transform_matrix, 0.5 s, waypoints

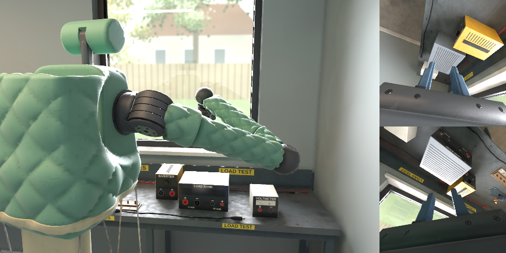R 694 -201 497, 48 16 -86, -80 49 -35, 35. L 727 153 456, 12 -43 -89, 91 40 -7, 34. Base. Camera -759 -744 762, 91 39 -16, 40 -92 0
right matrix: -0.372 -0.797 0.476 0.694 -0.854 0.495 0.163 -0.201 -0.365 -0.346 -0.865 0.497; gripper: 0.035
left matrix: -0.391 0.913 0.117 0.727 0.807 0.402 -0.432 0.153 -0.442 -0.075 -0.894 0.456; gripper: 0.034
base: 0.000 0.000 0.000

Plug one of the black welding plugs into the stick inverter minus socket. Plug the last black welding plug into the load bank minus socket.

right matrix: -0.196 -0.928 0.318 0.699 -0.969 0.134 -0.206 -0.239 0.148 -0.349 -0.925 0.306
left matrix: -0.396 0.918 0.017 0.646 0.917 0.395 0.061 0.167 0.050 0.040 -0.998 0.283
